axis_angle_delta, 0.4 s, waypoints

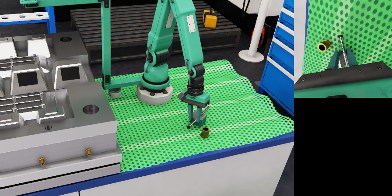R 270 81 49, 15 4 -99, -80 -58 -14, 26. Camera 1269 -542 950, -76 30 -58, 33 94 6

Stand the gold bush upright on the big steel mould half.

position: 1.4 0.5 4.7; rotation: -0.14 -0.24 0.96 29.0; gripper: 5.8
